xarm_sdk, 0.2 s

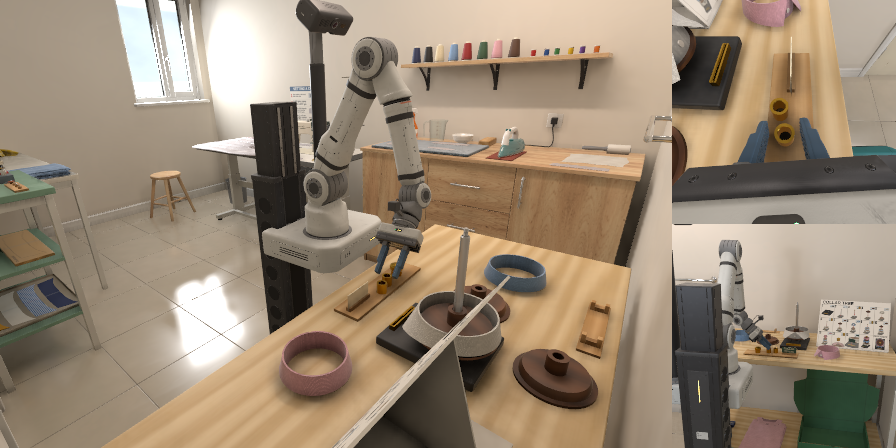R 379 -162 47, 3 -71 -71, -100 -5 1, 38. Base. Camera 774 -897 500, -56 74 -36, 80 59 -3
arm.set_servo_cartesian([378.6, -162.3, 46.6, 179.2, -45.0, -86.6])
arm.set_gripper_position(297)
base.move(0.0, 0.0, 0.0)

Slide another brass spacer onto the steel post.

arm.set_servo_cartesian([378.7, -162.3, 31.4, 179.2, -45.0, -86.6])
base.move(0.2, 0.0, 0.0)
